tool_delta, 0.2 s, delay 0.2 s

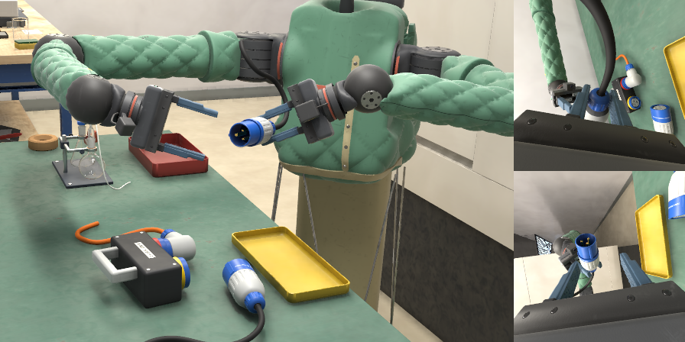R -77 385 1318, 96 27 0, -26 95 -19, 70. L 29 392 1385, -89 44 9, 39 86 -33, 32. Camera 651, 1 32 95, 100 -4 0

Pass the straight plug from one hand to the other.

R520535473470494489500 L494525517474508520490
